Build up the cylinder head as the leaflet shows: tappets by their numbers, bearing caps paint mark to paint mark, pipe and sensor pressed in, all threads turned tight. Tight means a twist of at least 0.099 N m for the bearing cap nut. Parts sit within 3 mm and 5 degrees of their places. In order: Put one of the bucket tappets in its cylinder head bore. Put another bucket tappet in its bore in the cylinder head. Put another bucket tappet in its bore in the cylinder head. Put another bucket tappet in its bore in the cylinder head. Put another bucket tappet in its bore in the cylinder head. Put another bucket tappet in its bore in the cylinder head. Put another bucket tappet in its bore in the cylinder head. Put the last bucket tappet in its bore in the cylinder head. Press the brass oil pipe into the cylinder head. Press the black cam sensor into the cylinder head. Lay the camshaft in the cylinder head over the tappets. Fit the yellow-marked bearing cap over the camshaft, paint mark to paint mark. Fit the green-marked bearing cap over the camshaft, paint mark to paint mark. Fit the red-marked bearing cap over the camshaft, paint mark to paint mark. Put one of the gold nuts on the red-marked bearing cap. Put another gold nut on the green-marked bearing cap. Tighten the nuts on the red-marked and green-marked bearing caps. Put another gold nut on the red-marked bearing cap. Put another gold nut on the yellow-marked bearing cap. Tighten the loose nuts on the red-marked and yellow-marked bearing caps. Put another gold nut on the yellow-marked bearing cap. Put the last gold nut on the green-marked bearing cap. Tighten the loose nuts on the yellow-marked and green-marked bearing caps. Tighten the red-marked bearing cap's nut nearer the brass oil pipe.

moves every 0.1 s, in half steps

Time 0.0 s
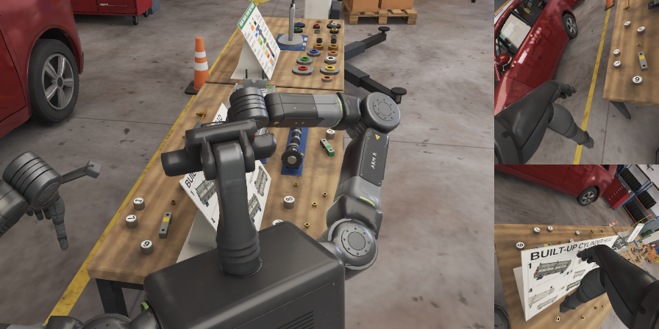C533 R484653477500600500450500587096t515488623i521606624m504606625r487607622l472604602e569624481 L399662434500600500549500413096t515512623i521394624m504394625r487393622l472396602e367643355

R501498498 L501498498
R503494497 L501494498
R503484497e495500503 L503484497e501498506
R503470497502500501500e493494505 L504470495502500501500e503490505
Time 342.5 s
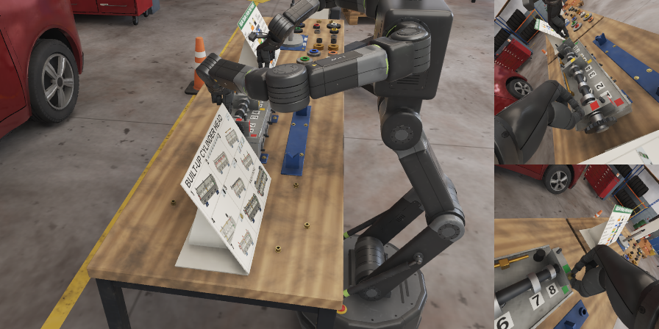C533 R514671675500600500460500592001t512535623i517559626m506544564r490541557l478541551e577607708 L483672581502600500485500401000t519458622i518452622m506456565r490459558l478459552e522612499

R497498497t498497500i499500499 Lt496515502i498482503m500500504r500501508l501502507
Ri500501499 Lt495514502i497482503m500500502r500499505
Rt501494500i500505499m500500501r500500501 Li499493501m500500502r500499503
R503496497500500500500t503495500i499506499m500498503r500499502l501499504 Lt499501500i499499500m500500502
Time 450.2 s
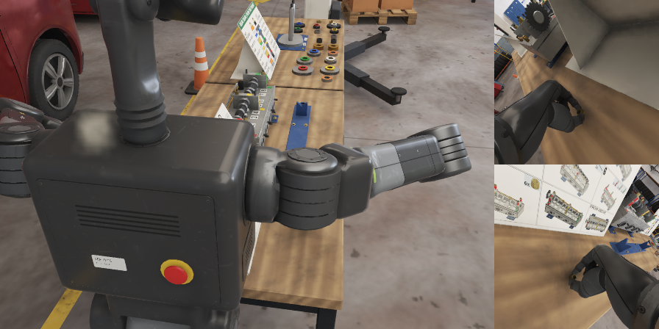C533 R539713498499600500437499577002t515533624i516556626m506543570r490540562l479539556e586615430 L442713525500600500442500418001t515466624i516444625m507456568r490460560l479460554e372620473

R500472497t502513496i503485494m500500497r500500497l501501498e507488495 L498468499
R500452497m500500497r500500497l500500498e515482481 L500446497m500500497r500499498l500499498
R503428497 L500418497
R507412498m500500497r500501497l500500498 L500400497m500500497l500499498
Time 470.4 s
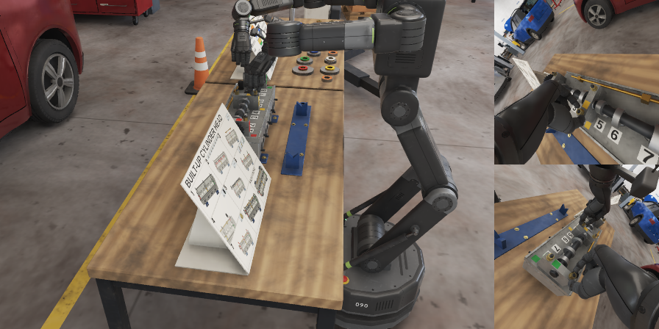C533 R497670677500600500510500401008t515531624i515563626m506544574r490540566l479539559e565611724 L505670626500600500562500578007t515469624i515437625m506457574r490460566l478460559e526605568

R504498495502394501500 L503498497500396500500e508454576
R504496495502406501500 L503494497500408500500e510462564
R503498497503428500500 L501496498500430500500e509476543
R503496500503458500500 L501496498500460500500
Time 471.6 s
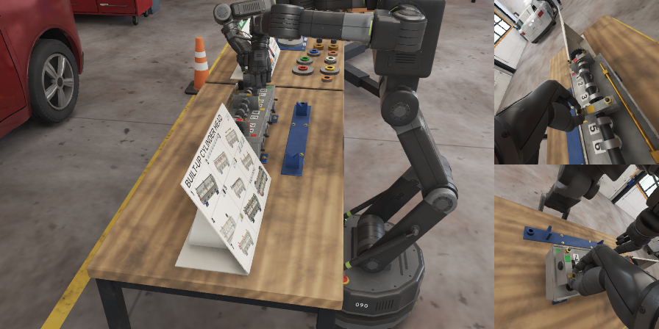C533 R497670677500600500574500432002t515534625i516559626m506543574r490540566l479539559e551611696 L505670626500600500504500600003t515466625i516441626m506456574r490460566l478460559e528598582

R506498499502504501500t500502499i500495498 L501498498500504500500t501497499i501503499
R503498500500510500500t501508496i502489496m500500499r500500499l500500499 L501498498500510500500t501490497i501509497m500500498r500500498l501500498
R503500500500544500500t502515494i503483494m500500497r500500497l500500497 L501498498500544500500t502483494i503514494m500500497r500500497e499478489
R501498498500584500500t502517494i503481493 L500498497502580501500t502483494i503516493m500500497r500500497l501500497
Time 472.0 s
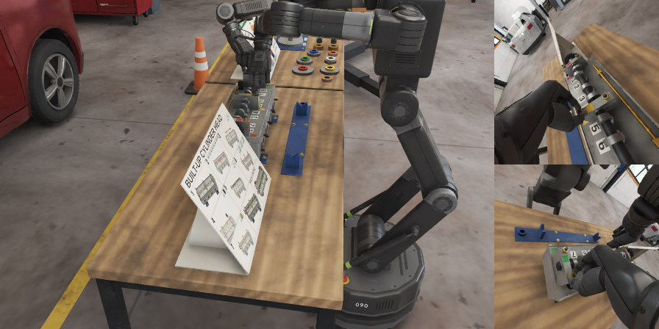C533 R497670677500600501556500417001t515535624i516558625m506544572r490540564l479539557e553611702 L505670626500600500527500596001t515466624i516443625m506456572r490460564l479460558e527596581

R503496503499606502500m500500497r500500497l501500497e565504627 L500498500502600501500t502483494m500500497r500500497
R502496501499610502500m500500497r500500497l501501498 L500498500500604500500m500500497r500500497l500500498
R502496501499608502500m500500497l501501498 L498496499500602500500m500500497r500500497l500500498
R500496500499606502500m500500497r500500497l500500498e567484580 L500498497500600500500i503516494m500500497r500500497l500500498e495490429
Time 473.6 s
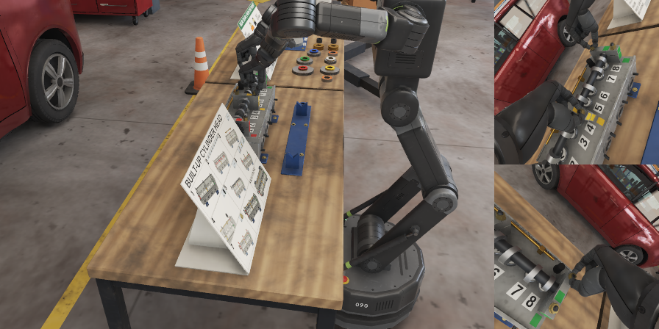C533 R497670677500600500400500506001t514535624i517557626m507545563r490542556l478542551e571586729 L505670626500600500566500425001t515465624i517443625m507455563r490457556l478458551e531582541

R503498497500540500500 L503498500500536500500t504483494
R503498500500532500500 L503498500500530500500
R501498498500530500500t505517494r500501500 L503498500500530500500e504466524
R501498498501532498500 L503498500500530500500
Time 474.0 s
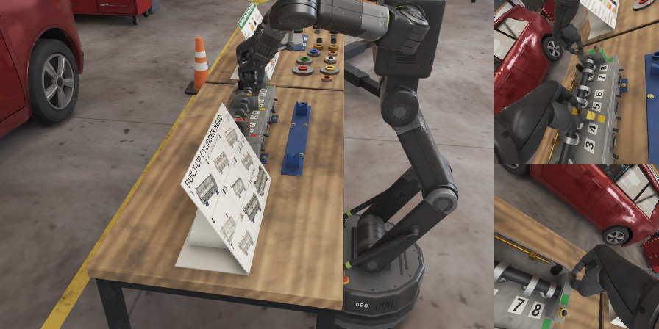C533 R497670678500600500405500530001t514535624i517557626m507545563r490542556l478542551e567588726 L505670626500600499547500412001t516465624i517443625m507455563r490457556l478458551e532576543

R501496498501532498500 L503498500500528500500e502480520
R501498498500534500500 L502498501502530501500
R503498497500538500500e479500472 L502498501502536501500
R503498497500542500500 L504498501500542500500e491600441
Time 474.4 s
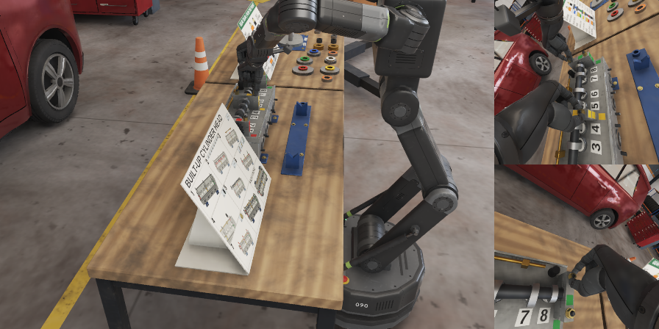C533 R497670678500600500416500554001t515535624i517557626m507545563r490543556l478542551e564588721 L504670627499600500525500403002t516466624i517443625m507455563r490457556l478458551e531578542

R501498498501546498500 L503498500500544500500e495608449
R501498498501546498500 L503498500500544500500e498592470
R501498498500556500500 L504498501500556500500e497592495
R503498500498580499500 L503498500498576499500
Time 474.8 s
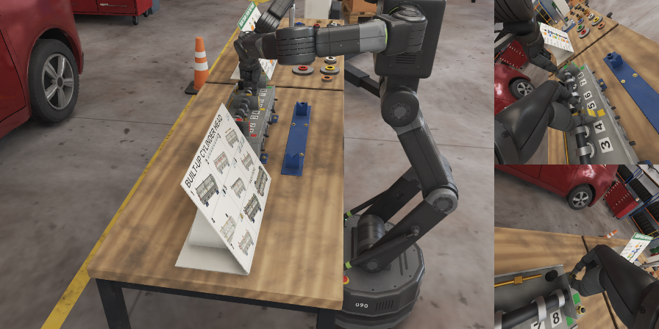C533 R497670678500600500443500582001t514535624i517557626m507545563r490543556l478542551e558589714 L505670627500600500486500401001t516466624i517443625m507455563r490457556l478458551e530599535

R501498498498598499500e462528433 L503498500500594500500
R501498498500608500500t506517494 L503498500500604500500
R501498498500602500500 L504498498500598500500
R503498500498588499500e476532444 L504498498500584500500
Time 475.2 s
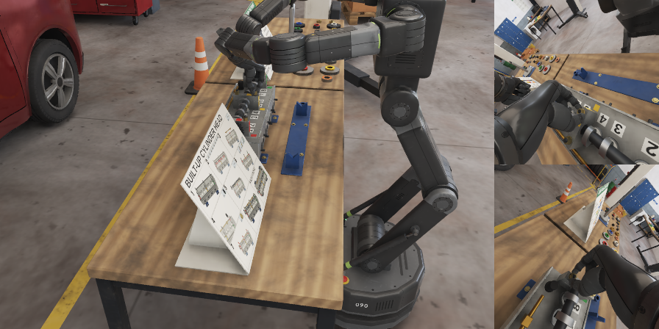C533 R497670677500600500514500599001t515535624i517557626m507545563r490543556l478542551e552596701 L505670627500600501425500434001t517465624i517443625m507455563r490457556l478458551e527608549

R503498500498564499500 L504498498500560500500
R501498498500532500500 L503498500498530499500
R501498498500510500500
L504498498499502502500
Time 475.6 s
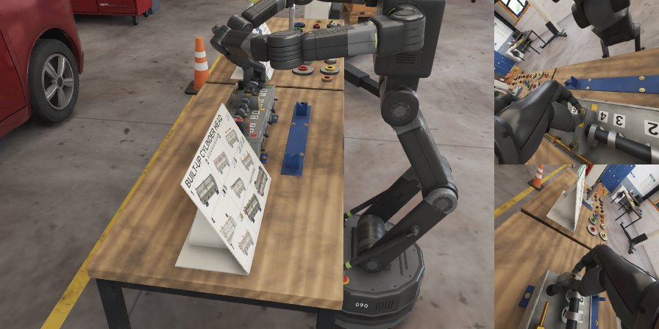C533 R497670677500600501535500594001t515535624i517557626m507545563r490543556l478542551e550599696 L505670627501600500413501451001t517465624i517443625m507455563r490457556l478458551e526609557

hold
R500498500
Rt503511497i501490497 L501498498500498500500t501490497i500510497
R500498500498498499500t500502500i500498500 L501498498500496500500t500498500i500502500
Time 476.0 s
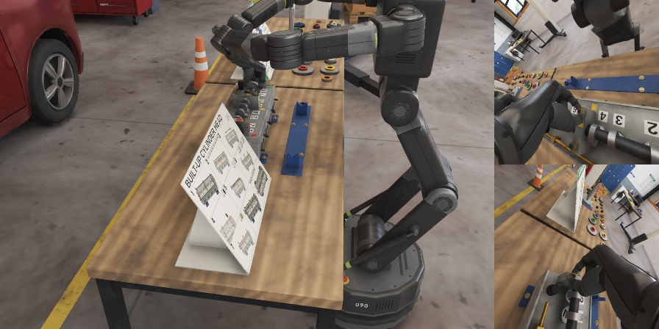C533 R497670677500600500534500594002t515535624i516558626m507545563r490543556l478542551e550599695 L505670627500600500413500450002t516465624i516442626m507455563r490457556l478458551e526609557

R500498500498480499500t500499500i500501500 L501498498500480500500t500501500i500499500
R502498501500442500500t500499500i500501500 L501498498499442502500t501502500e506492441
R502498501500408500500t501498499i500501499e521462553 L501498498499408502500i501498499
R503498500500396500500t501498499i500502499 L501496498500396500500t500502500
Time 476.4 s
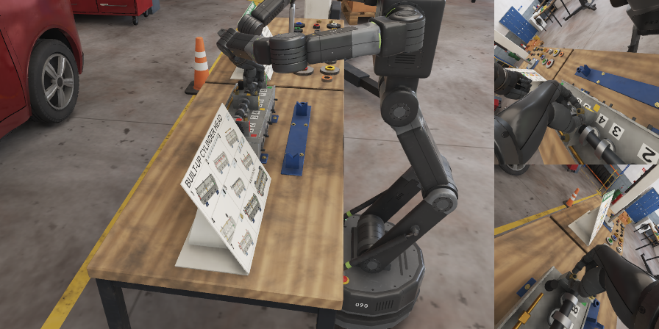C533 R497670677500600500487500599006t516532624i516560626m507545563r490543556l478542551e552595702 L505670626500600499445499416005t516468624i517439625m507455563r490457556l478458551e527608546

R503496500500400500500t500497499i500503499 L501496498503398500500t500502500i500499500
R504498501500414500500i500503500 L502498501503412500500t500501500e514458447
R502498501499426502500t500500501i500503500m500500502r500499501l500499501 L502496501502424501500
R500498503497432500500t500501501i500501500m500501504r500498504e530484545 L500496500500430503500m500500501r500501501l500500501e504432488
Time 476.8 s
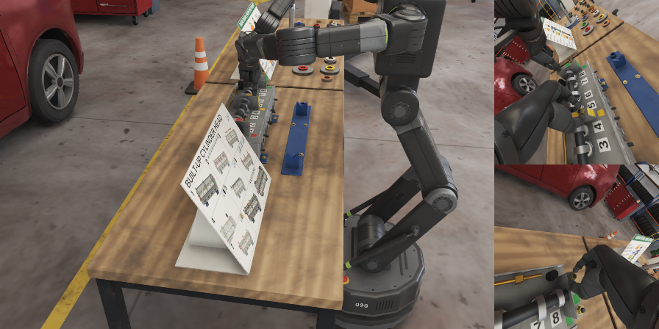C533 R497670677500600500431500573009t515530624i516564625m507545564r490542557l478541551e559590714 L504670626500600499505499400007t516469624i517439626m507455563r490457556l478458551e531599534

R502498501498440499500i499500500m500500505r500499503l501498505 L503498500502438501500t499500500i499499500m500501505r500502504l501502503
R503498500500446500500m500499507r500499507l501499504 L504496501501444498500m500501506r500501503l500501503e502462504
R503498500499448502500m500499504 L504498501501448498500i499499500r500501506l501502505e502500494
R501498498499444502500r500499505l500500502 L503500500500444500500m500502504l500500503e500540490
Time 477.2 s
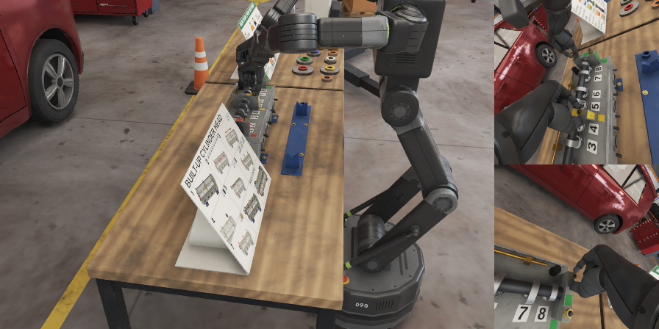C533 R497670677500600500408500539008t515531624i515563625m507544571r490540564l478540556e564588722 L505670626500600500544500410007t515469624i516437626m507456569r490459561l478460556e531591534

R500498500500432500500m499500502r500500502e518500519 L501500498500430500500m500501504r500500502l500500503e499558492
R500496500500422500500r500500502l500500502 L498496499500418500500i499500500r500500502l500500502
R503498503499426502500m500500502r500500501 L500496500500424503500m500500502r500500502
R503496503499436502500m500500502l500500502e519482515 L502496501500436503500m500499502
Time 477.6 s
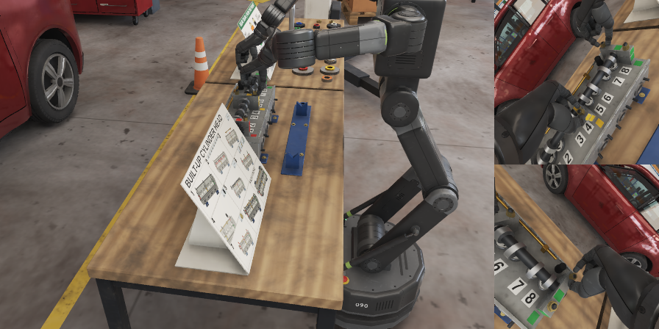C533 R497670677500600501401500486008t515531624i515563625m506544573r490540566l478540558e571586730 L505670626500600500584501446007t515469624i515437626m507458572r490459564l478460558e530601535

R503498500498444499500 L500498500500442500500r500500502l501500501
R500496497498446499500l501500501 L501500498498444499500
R500498497499450502500l501500501 L503498497499448502500r500501501l500501501
R498496499500452503500e511538519 L504498498499452502500
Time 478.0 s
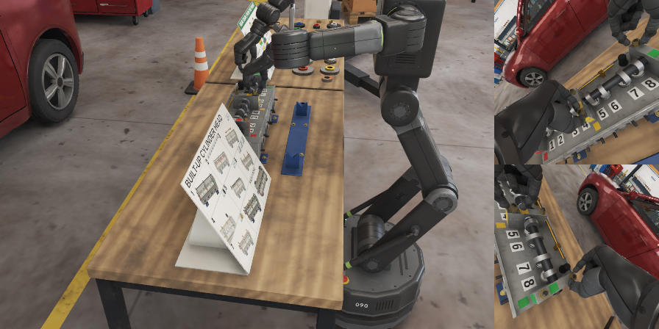C533 R497670677500600500411500454008t515531624i515563625m506544574r490540566l479539559e572583730 L505670626500600500598500479007t515469624i515437626m507457574r490459566l479461559e528604543

R501498498502452501500e513570528 L503498500500454500500e490504541
R504498501500452500500e512578523 L503498500498454499500
R503498500500446500500t499500500e506584512 L501498498498446499500l501500500e493506525
R503500497500432500500e495596496 L503500497498434499500
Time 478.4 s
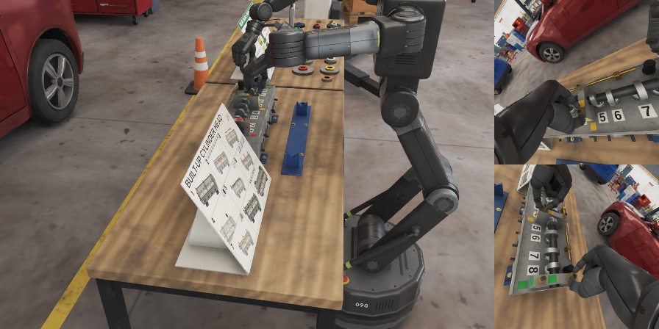C533 R497670677500600500439501421008t515530625i515563625m506544574r490540566l479539559e574599734 L505670626500600501598500522007t515469624i515437626m507457574r490460566l479461560e526606552

R501496498500422500500e480580476 L500496500499422502500e496512572
R503502497500408500500 L503504500498410499500e497502580
R503498497500400500500 L504500498500402500500e499472587
R502496494502394501500 L504498498499396502500e504460588
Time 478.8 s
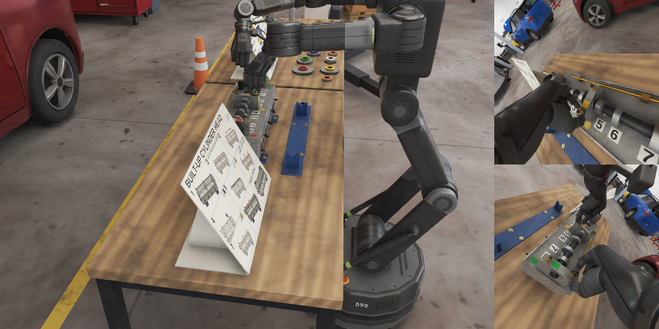C533 R497671677501600500503500400008t515530625i515563625m506544574r490540566l479539559e567611726 L505670626500600500562500578007t515469624i515437626m507457574r490460566l479461560e526605568

R502496494502394501500 L503496497500396500500e507460580
R503496497502410501500 L503496497500410500500e509470562
R503496497503428500500 L501496498500428500500e509476546
R503494497503456500500 L501496498500458500500
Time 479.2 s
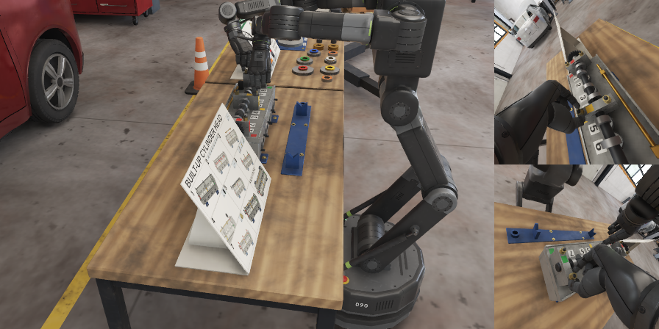C533 R497671677500600499559499419008t515530625i515563625m506544574r490540566l479539559e555611706 L505670626500600500506500600007t515469624i515437626m507457574r490460566l479461560e527598581

hold
hold
hold
R503498500502484501500t500503500i500498500 L503498500500492500500t500498500i501503500e502492510
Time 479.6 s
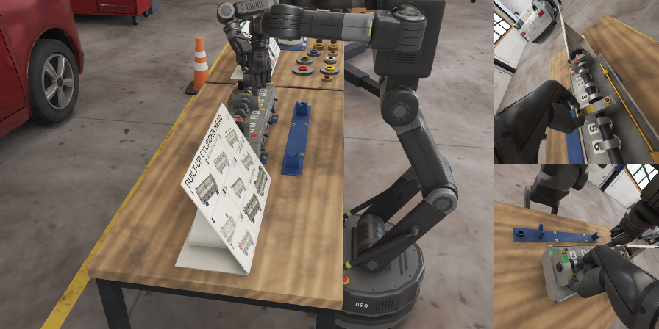C533 R497670677500600499561499421008t515530625i515563625m506544574r490540566l479539559e553611703 L505670626500600500504500600007t515469624i515437626m507457574r490460566l479461560e528598582

R501498498502472501500t500506500i500495500 L501498498500484500500t500495500i501506500e504486514
R501496496502478501500 Li501506500
R503496497500494500500t500505500i500495500 Lt499496500
R504498498500504500500t501503499i501496499 L503498497500504500500t500497499i500505498
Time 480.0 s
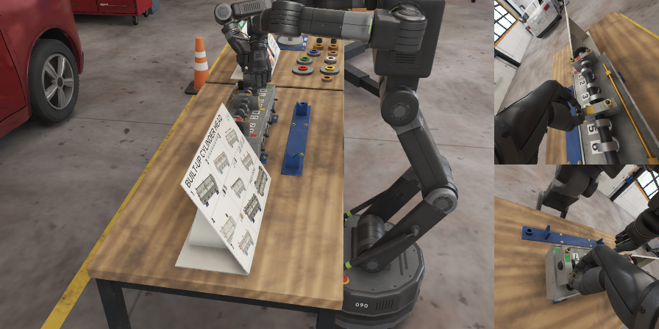C533 R497670677500600499571500430002t515534625i515560626m506544574r490540566l479539559e551611698 L505670626500600499497501600002t515466625i516441626m507457574r490460566l479461560e528596584

R504498498500514500500t501510497i502490497m500500498r500500498l500500499 L504498498500512500500t501490497i501511496m500500498r500500498l500499498
R503498500500548500500t502516494i503485494m500500497r500500497l500500497e525500561 L501498498500548500500t502484494i503517493m500500497r500500497l500500497e499480489
R503498500500586500500t502518493i503484493m500500497 L501498498500586500500t501483493i503517493m500500497r500500497l501500497
R504496501500606500500m500500497r500500497l501501497 L501498498500604500500t501483494m500500497r500500497l501500497
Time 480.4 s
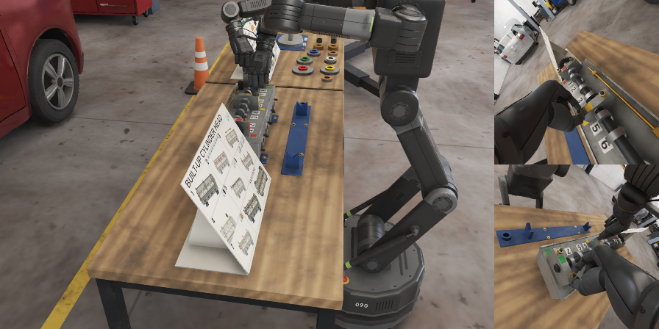C533 R497671677500600500535500406000t514536624i517558625m506544571r490540563l479540557e557611711 L505670626500600499540501592001t515465624i516443625m507456571r490460563l479461557e528592580

R503496500500608500500m500500497r500500497e573496607 L501498498500604500500m500500497r500500497
R501496498499608502500m500500497l501501498 L500496497500604500500m500500497r500500497l500500498
R501496498499604502500t505515495i501484494m500500497r500500497l500500498e563474574 L500498497501600498500m500500497r500500497l500500498e495486427
R501494498499590502500e547452550 L501496498503586500500
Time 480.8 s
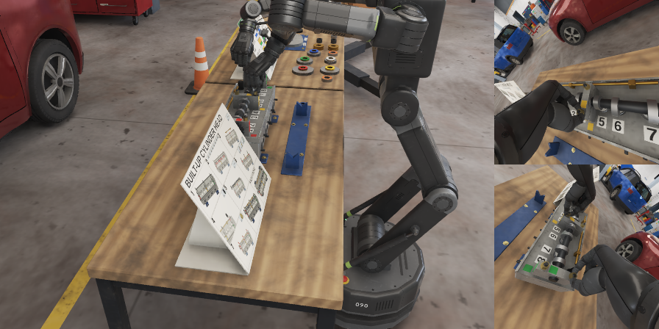C533 R497671677501600501460501408000t513536624i516558625m506544567r490540560l479541554e571608730 L505670626500600499592500540001t515465624i516443625m507456567r490460559l479461554e527587568

R500496497499576502500t506516494m500500497r500501497l500500498e524430527 L501498498502572501500t502483494i503517494m500500497r500499498l500499498
R500496497499568502500e509412508 L501498498502566501500
R503496500499562502500t504517494i502486495m500500497r500501498l500501498 L501496498500560500500m500500497r500499498
R503496500499556502500 L500496497500554500500
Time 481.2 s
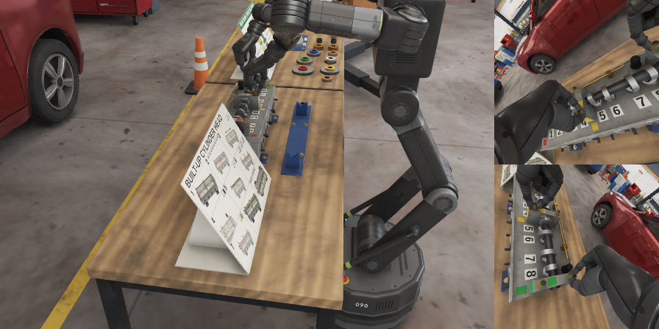C533 R497671677500600500422500438001t515536624i516558625m506544564r490541557l478541552e574592733 L505670626500600499600500493001t515465624i516443626m507456564r490459557l479460552e527584556

R503496497500552500500 L500498497500550500500m500499498r499499499l500499499
R503496497500550500500m500501499r500501499e490468484 L501498498502548501500
R503496497500552500500 L501498498503550500500
R503498497500560500500 L501498498501558498500r500498499l500499499e510488465
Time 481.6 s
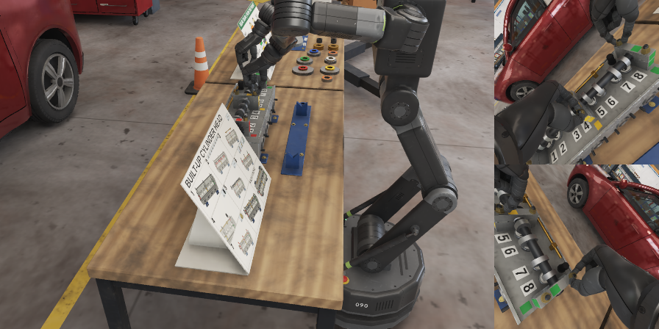C533 R497671677500600500404500471001t515536624i516558625m506545563r490542556l478541551e573585731 L505670626500600500590500456001t516465624i516443626m507455563r490458556l478459551e529583547

R501498498500570500500i503485494r499501499e484514487 L501498498500566500500
R501496498500566500500 L501496498500564500500
R501496498500548500500 L501498498503546500500
R501496498500530500500 L501498498503528500500
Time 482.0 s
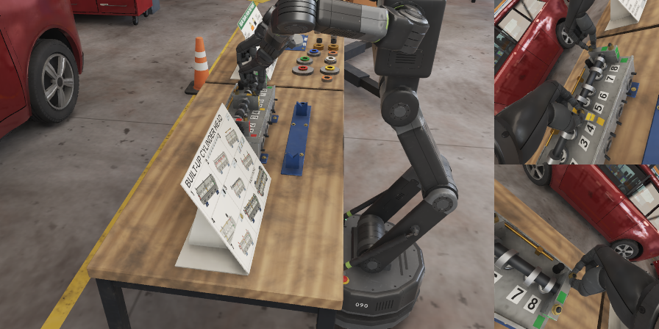C533 R497671678500600500401500511001t514536624i517558625m506545563r490542556l478542551e570587728 L505670626500600500566500425001t516465624i516443626m507455563r490457556l478458551e531579542

R501496498500524500500 L501498498500520500500
R501496498500522500500 L502498501500518500500
R501496498500520500500e487496484 L503498500500518500500
R500496497501520498500 L503498500500520500500
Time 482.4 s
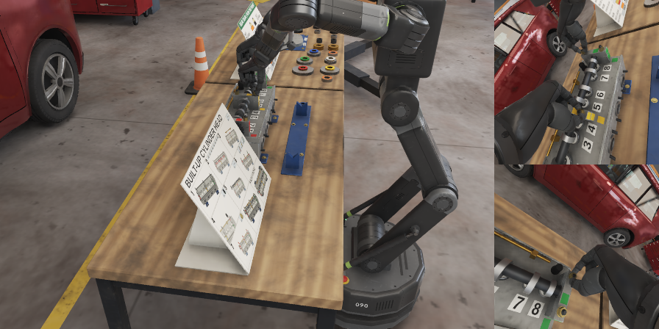C533 R497671677500600500403500524001t514536624i517558625m506545563r490542556l478542551e568588726 L505670626500600500556500417001t516465624i516443626m507455563r490457556l478458551e531576543

R501496498501520498500t505517494r500501500 L503498500500520500500e505466529
R501496498500520500500 L503498500500520500500
R501496498500520500500 L501498498500518500500e507462542
R501496498500520500500 L501498498500518500500e503484518
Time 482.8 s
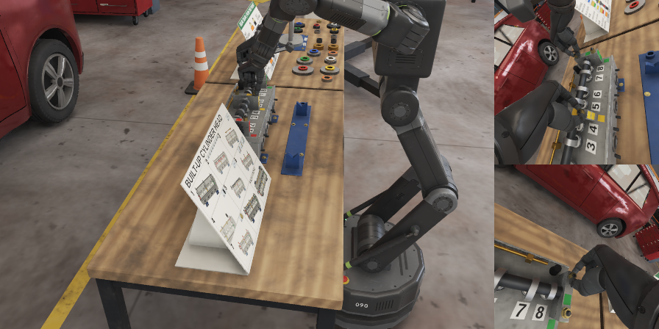C533 R497671678500600500408500540001t515536624i517558625m506545563r490543556l478542551e565587724 L505670626500600500542500409001t516466624i516443626m507455563r490457556l478458551e533569550

R501496498500522500500 L500498500499520502500
R500496497500530500500 L502498501500528500500
R500496497500536500500 L503498500500536500500
R500496497501538498500 L503498497501540498500e493606433
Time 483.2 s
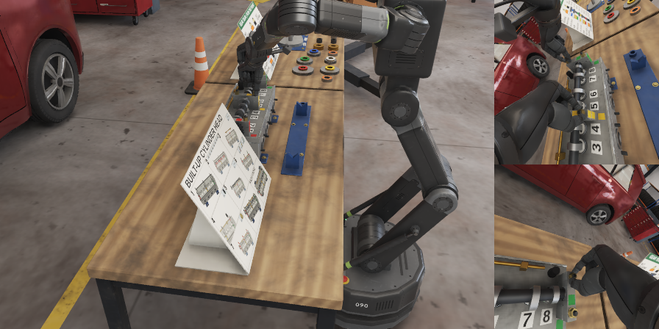C533 R497671677500600500420500559001t514535624i517558625m506545563r490543556l478542551e563589720 L505670627500600500521500402002t516466624i516444626m507455562r490457556l478458551e531580541

R501496498500540500500 L501498498500538500500e497592456
R501496498500540500500t506517494 L501498498500538500500e498580478
R500496500500554500500e474508459 L503498500500554500500e499592492
R500496500500578500500 L501498498500578500500
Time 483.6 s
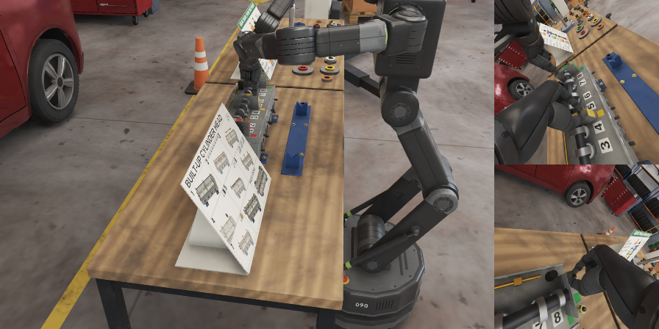C533 R497671677500600500440500580001t515535624i517558625m506545563r490543556l478542551e558590713 L505670627500600500492500400002t516466624i516444626m507455562r490457556l478458551e530599535

R500496500500596500500 L501498498500594500500
R500498500501606498500e464534427 L503498500500604500500
R500498500501600498500 L503498500500598500500
R500496500500586500500 L503498500500584500500
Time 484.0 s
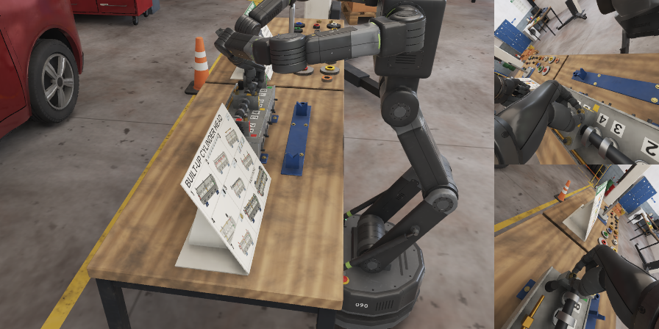C533 R497671677500600500515500599001t515535624i517558625m506545563r490543556l478542551e551596700 L505670627500600501424501435001t516465624i516443626m507455562r490457556l478458551e527609549

R503496500500560500500 L503498500500558500500
R503496500500530500500 L503498500499530502500
Lt499483494i503517493
hold
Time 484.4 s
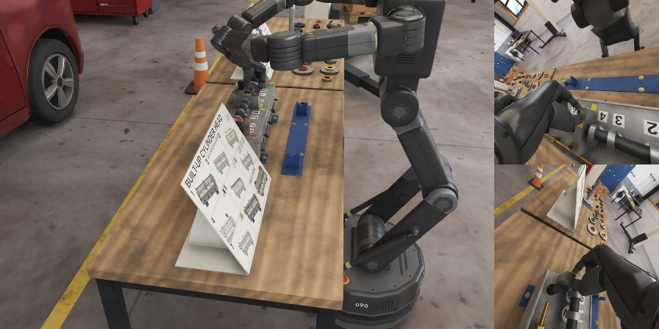C533 R497671677500600500535500594001t516536624i517558625m506545563r490543556l478542551e550600696 L505670626500600500413500451001t515465624i516443626m507455562r490457556l478458551e526610557

hold
R502498501500498500500t503510497i501492497 L502498501500498500500t500490497i501510497
R500498503500488500500t500501500i500499500 L502498501500488500500t501499500i500501500
R500496503500454500500t500499500i500501500e509476520 L500498500500452500500t501501500i500499500e504496457
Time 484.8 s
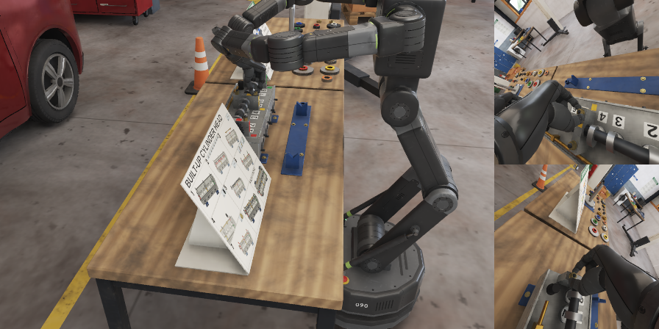C533 R497671677500600500527500596003t515535625i517559625m506545563r490543556l478542551e550599696 L505670627500600500417500444003t515466624i516442626m507455562r490457556l478458551e526610556

R500496503500418500500t500498500i500501500 L500498500500416500500t501501500i500499500
R502498501500398500500t500498500i500502500 L501498498500398500500t501502500i500498500e517480406
R504500501500398500500 L501498498500398500500t501503500
R504498501500410500500t500499500e532472559 L503496500502408501500t501503500i500498499
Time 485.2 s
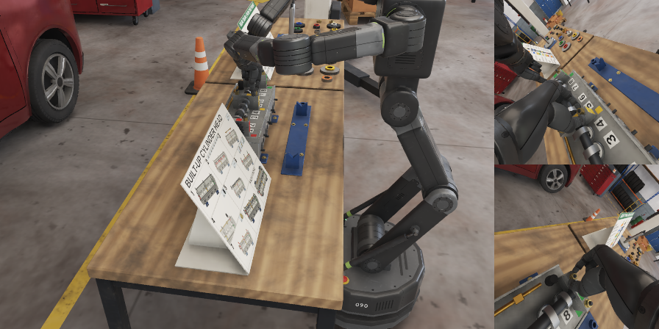C533 R497671677500600500458500591007t516532625i517561626m506545563r490543556l478542551e555592708 L505671626500600499474499404007t516469624i516439626m507455562r490457556l478458551e529606539

R503496503500422500500t500499499 L502496501502420501500t500501500e511446460
R502498501500428500500 L502498501502428501500i500497500m500500501r500501501l500500501
R502500501500436500500t500499500m500498503r500498503l500499501 L500498500500436500500i499498500m500501505r500502504l500502504
R502498501499444502500i499501500m500499503r500499503l501498505 L503498500500444500500m500501504l500501503e502458504
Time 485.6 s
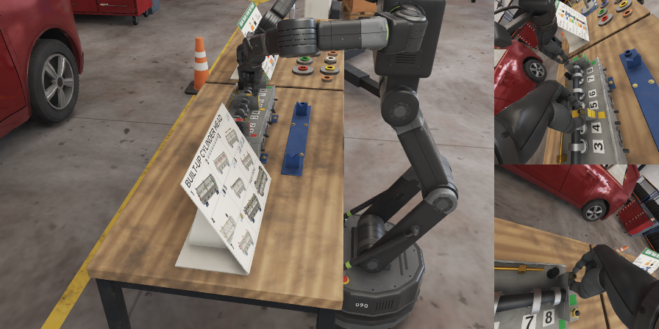C533 R497671677500600501422500562007t516531624i517562626m506545564r490543557l478541551e561589718 L504670626500600500519500402009t516470624i516436626m507456564r490458557l478459552e531594534

R501496498497448500500m500499507r500498507l500499504 L506498499500446500500t499500500i499500500m499501507r500501506l501501504e503488497
R501498498498444499500m500500504r500500504l500499503e528492533 L506498499500442500500i500501500e500530487
R503498500500434500500t499500500r500500504l500500502e516494518 L501498498500432500500m500499504r500500504l501502504e500558490
R501496498499422502500m500500502r500500502 L498496499502420501500m500500502r500500502
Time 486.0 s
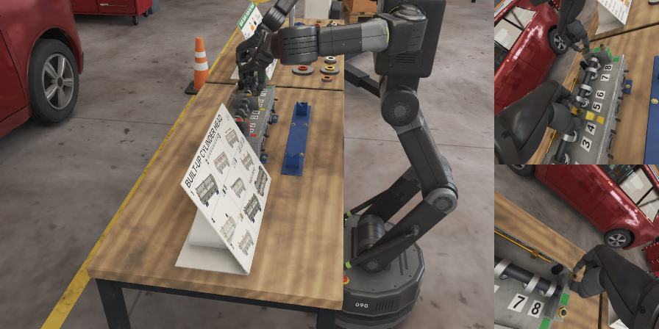C533 R497670677501600501401500516008t515531624i516563626m506544569r490541563l478540556e567587725 L505670626501600500565499424008t515470624i515437626m506456571r490459564l479461557e531598532

R503498500499424502500r500500502l501500502 L498498499502422501500m500500502r500500502l500501503
R503498503499434502500m500500502r500500502e520486516 L502498501500434503500m500500502
R502498501500444500500m500500502l500500502 L502498501499442502500m500500502r500500501
R500496500500446500500m500500502r500499501 L503498500498444499500r500501501
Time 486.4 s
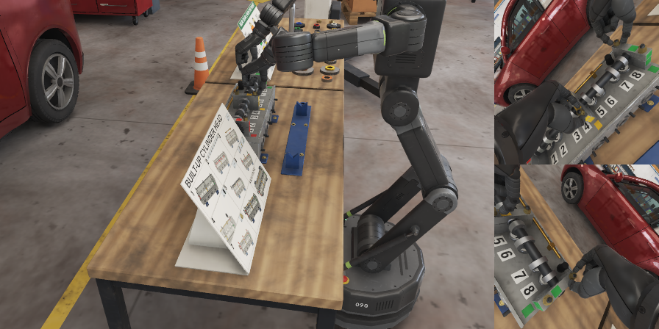C533 R497671677500600501405501468008t515531624i516563626m507543572r490541565l478540559e572584730 L505670626500600500593500463008t515470624i515437626m506457573r490459565l478461559e529604538

R500496497500448500500m500500502l500500501 L501498498500448500500e488502544
R500498497499452502500m500500502e507534516 L503500497500452500500
R501498498500454500500e511570527 L501498498500454500500
R504498501500454500500e513580526 L503498500498456499500
